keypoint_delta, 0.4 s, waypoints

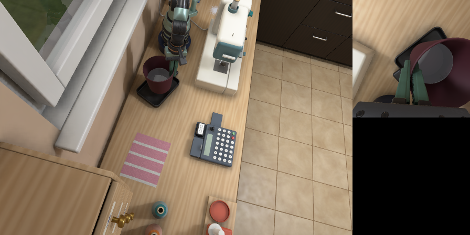R 68 771 532, -1 99 -12, -98 -3 -17, 4. Camera 908, 10 92 39, 99 -11 0

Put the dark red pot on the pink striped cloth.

R495499500494500498503500499
